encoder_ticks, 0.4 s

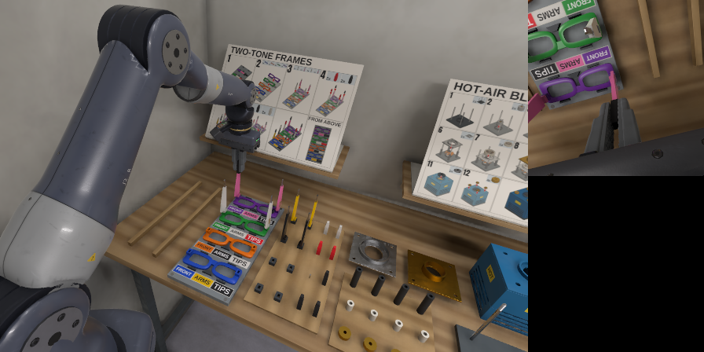R joints 32 52 58 0 69 2, 549 -305 129, 2 -1 -100, 56 83 0, 9. Torso joints 494. Camera -154 -221 568, 81 -19 -55, -18 -98 8
2411,2635,2709,2046,2835,2072,9,494

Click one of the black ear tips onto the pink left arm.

2412,2630,2710,2046,2844,2071,0,494
